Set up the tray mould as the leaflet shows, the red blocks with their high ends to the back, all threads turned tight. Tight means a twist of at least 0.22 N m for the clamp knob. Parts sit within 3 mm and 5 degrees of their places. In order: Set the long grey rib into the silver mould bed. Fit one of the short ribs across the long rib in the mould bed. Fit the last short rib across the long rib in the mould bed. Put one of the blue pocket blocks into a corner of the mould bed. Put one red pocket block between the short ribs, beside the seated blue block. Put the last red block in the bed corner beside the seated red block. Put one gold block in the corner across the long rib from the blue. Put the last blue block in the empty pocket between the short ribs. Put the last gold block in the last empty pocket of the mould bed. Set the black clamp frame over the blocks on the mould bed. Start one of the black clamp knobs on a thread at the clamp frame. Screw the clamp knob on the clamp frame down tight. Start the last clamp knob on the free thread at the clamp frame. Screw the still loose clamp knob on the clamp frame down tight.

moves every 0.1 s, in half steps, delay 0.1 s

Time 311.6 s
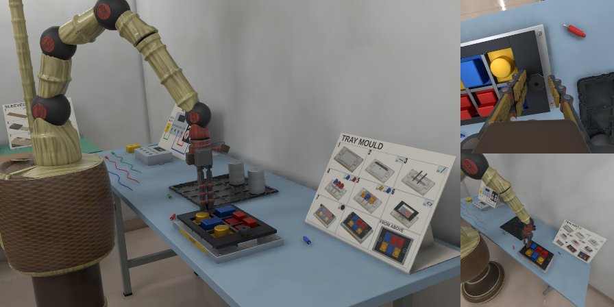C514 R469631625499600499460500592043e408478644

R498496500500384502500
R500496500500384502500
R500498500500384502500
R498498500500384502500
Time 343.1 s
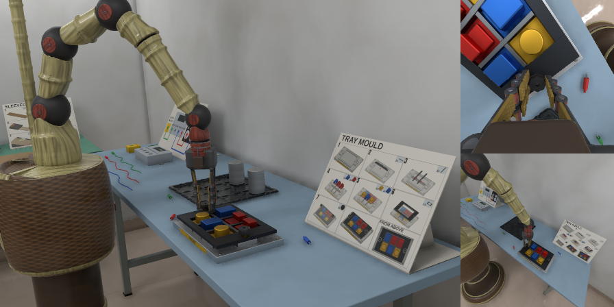C514 R469632624499600500402499522030e409479643

R497496505498522500500
hold
hold
R498496500500500500500
hold
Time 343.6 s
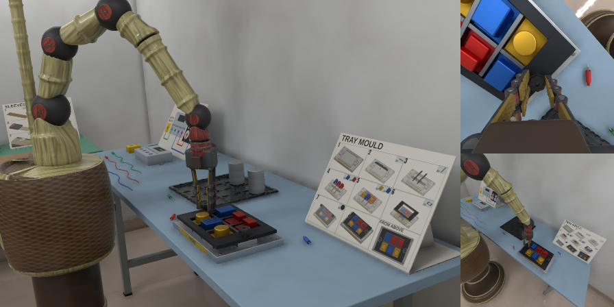C514 R469632624499600500406499533030e409479643

hold
hold
hold
R499496502500500500514
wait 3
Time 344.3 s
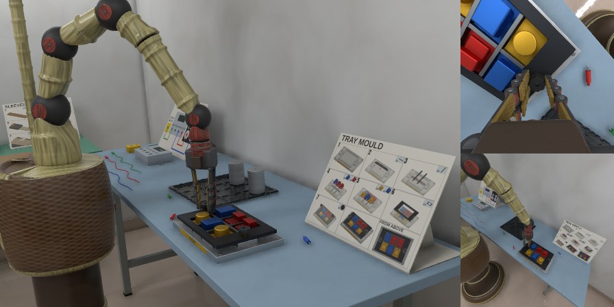C514 R469632624499600500406499533030e409479643

hold
hold
hold
hold
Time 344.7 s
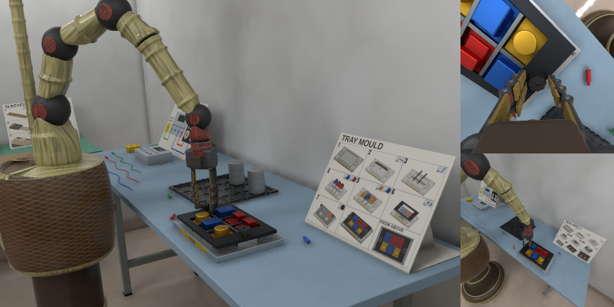C514 R469632625499600500406499533044e409479643

hold
hold
R497478503498502500500
R497458503498504500540
R497430503500502500540
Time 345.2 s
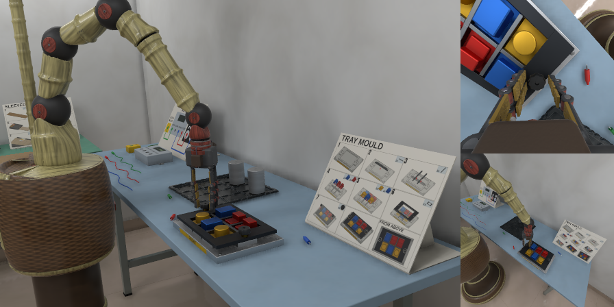C514 R469630625499600499406499534044e408478644

R497416503500500500540
R499404502500500500540
R499406502500500502540
R498418500500500502535
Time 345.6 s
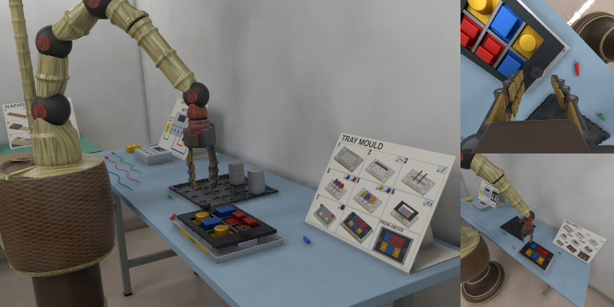C514 R469613625499600499406500535059e400469646

R498434500
R498452500
R498466500
R498482500
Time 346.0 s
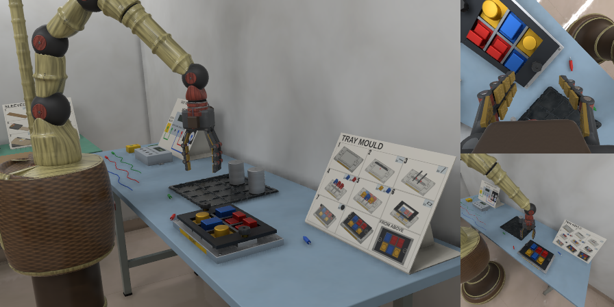C514 R469601625499600499406499535089e394463648

hold
hold
hold
hold
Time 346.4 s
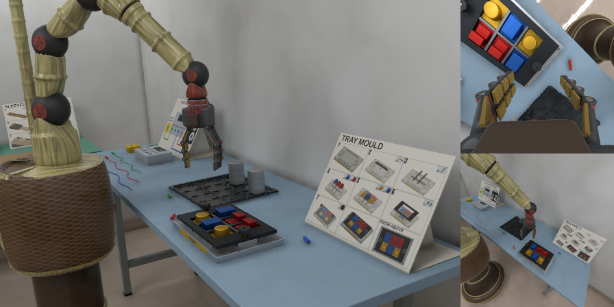C514 R469600625498600499406499535090e393463649

hold
hold
R496496501
hold
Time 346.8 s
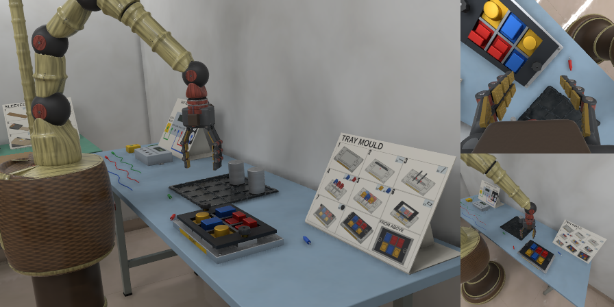C514 R469600625498600499406499535090e393463649

hold
hold
hold
hold
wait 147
done
